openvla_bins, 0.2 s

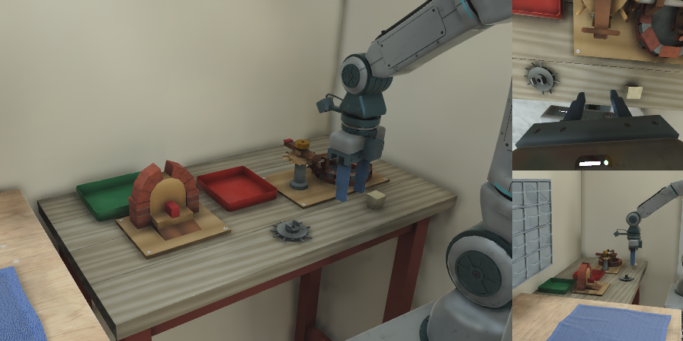R 179 37 977, -5 91 42, 71 -26 65, 47. Camera 497, 4 -91 -42

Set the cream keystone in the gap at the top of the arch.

142 125 137 128 135 129 109
